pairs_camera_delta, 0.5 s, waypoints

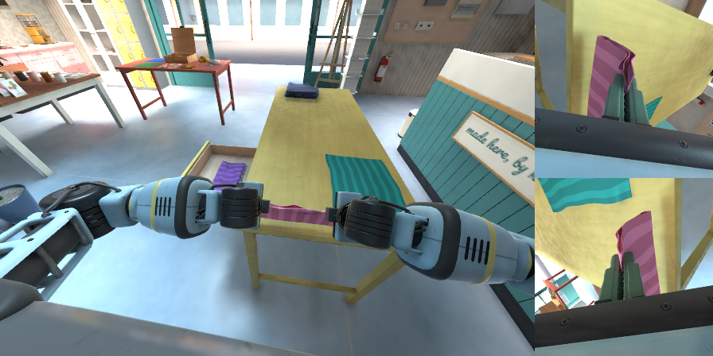R 195 100 515, 9 11 99, -11 99 -10, 3. L -29 78 538, 11 11 99, 10 -99 10, 3. Base. Head 9 43. Camera 1369, 0 -73 -68

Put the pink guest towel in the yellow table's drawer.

R: position x=+0 y=-2 z=-4 rotation rx=-1.3 ry=-0.2 rz=+0.3 grip=-3 | L: position x=+0 y=-2 z=-3 rotation rx=-1.3 ry=-0.2 rz=+0.3 grip=-3 | base forward=+0 left=+0 turn_left=+0.0
